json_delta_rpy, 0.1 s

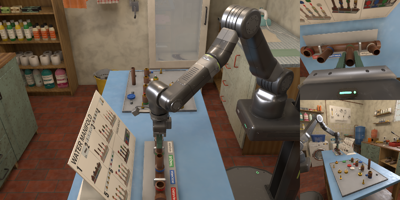R 593 288 111, 0 0 -100, 1 -100 0, 24. Base. Camera 602 1077 791, 2 -85 -52, -100 -1 -3

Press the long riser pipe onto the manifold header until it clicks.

{"arm": {"grip": 0.38}}
